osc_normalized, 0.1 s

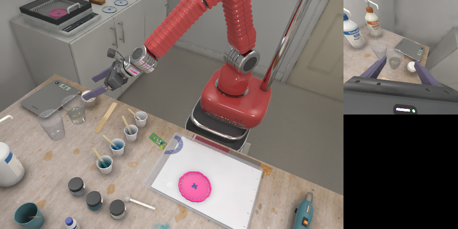R 515 -481 179, 28 -74 -61, -94 -35 0, 101. Camera 1065 101 843, -64 -26 -73, -44 89 7

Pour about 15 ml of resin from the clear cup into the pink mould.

[0.038, -0.030, -0.070, 0.019, 0.003, 0.013, -0.58]
